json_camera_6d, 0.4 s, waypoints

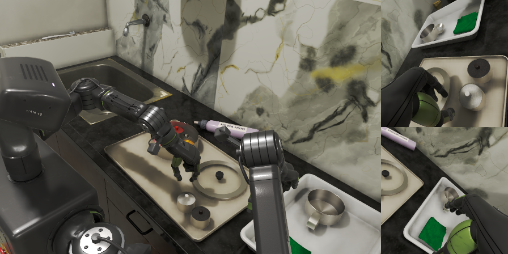R 175 158 740, -6 83 55, 68 -37 63, 96, tips 15 -12 123, 21 106 124, 4 106 125, -13 107 122, -28 104 102. L -15 160 985, -6 83 55, -100 -9 3, 11, tips 15 -28 124, 15 -66 125, 6 -43 74, -10 -40 66, -21 -39 59. Base. Camera 768, 6 -83 -55
{"right": {"position": [0.175, 0.158, 0.740], "rotation": [-0.731, -0.413, 0.543, 0.679, -0.370, 0.634], "gripper": 0.096, "thumb": [0.015, -0.012, 0.123], "index": [0.021, 0.106, 0.124], "middle": [0.004, 0.106, 0.125], "ring": [-0.013, 0.107, 0.122], "little": [-0.028, 0.104, 0.102]}, "left": {"position": [-0.015, 0.160, 0.985], "rotation": [-0.075, 0.546, -0.834, -0.996, -0.088, 0.032], "gripper": 0.011, "thumb": [0.015, -0.028, 0.124], "index": [0.015, -0.066, 0.125], "middle": [0.006, -0.043, 0.074], "ring": [-0.010, -0.040, 0.066], "little": [-0.021, -0.039, 0.059]}, "base": [0.000, 0.000, 0.000]}

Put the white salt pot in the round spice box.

{"right": {"position": [0.175, 0.158, 0.740], "rotation": [-0.731, -0.414, 0.542, 0.679, -0.370, 0.634], "gripper": 0.096, "thumb": [0.015, -0.012, 0.123], "index": [0.021, 0.106, 0.124], "middle": [0.004, 0.106, 0.125], "ring": [-0.013, 0.107, 0.122], "little": [-0.028, 0.104, 0.102]}, "left": {"position": [-0.010, 0.182, 0.953], "rotation": [-0.141, 0.535, -0.833, -0.988, -0.127, 0.087], "gripper": 0.012, "thumb": [0.015, -0.028, 0.124], "index": [0.015, -0.066, 0.125], "middle": [0.006, -0.043, 0.074], "ring": [-0.010, -0.040, 0.066], "little": [-0.021, -0.039, 0.060]}, "base": [0.000, 0.000, 0.000]}
